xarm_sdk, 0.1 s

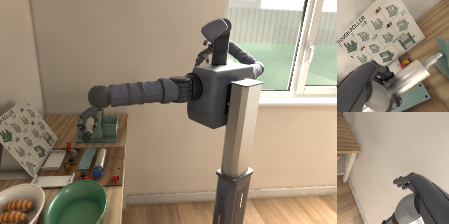R 456 -336 418, 0 0 -100, 100 0 0, 96, tips 15 -12 123, 21 106 124, 4 106 125, -13 107 122, -28 104 102. L 502 457 154, 0 0 -100, -53 -85 0, 33, tips 15 -23 124, 22 -71 125, 3 -71 125, -13 -72 122, -28 -71 109. Base. Camera -731 971 731, 71 -61 -34, -64 -77 4
right.set_servo_cartesian([456.1, -335.6, 417.9, -180.0, 0.1, 90.0])
right.set_gripper_position(850)
right.move_thumb(14.9, -12.0, 123.1)
right.move_index(21.1, 105.6, 124.2)
right.move_middle(3.9, 106.3, 125.3)
right.move_ring(-12.6, 106.7, 121.6)
right.move_little(-28.1, 104.4, 102.2)
left.set_servo_cartesian([502.5, 457.3, 154.5, 180.0, -0.1, -32.0])
left.set_gripper_position(295)
left.move_thumb(14.5, -22.7, 123.9)
left.move_index(22.0, -70.9, 125.3)
left.move_middle(3.4, -71.0, 125.1)
left.move_ring(-13.0, -71.7, 121.8)
left.move_little(-27.6, -70.9, 109.3)
base.move(0.0, 0.0, 0.0)

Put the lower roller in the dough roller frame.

right.set_servo_cartesian([455.7, -336.2, 417.9, -180.0, 0.0, 90.0])
left.set_servo_cartesian([507.0, 453.9, 199.1, 180.0, -0.2, -34.0])
left.set_gripper_position(164)
left.move_thumb(14.7, -67.0, 103.9)
left.move_index(19.8, -44.7, 116.2)
left.move_middle(4.1, -56.7, 120.0)
left.move_ring(-11.8, -64.7, 120.3)
left.move_little(-27.3, -67.8, 109.1)
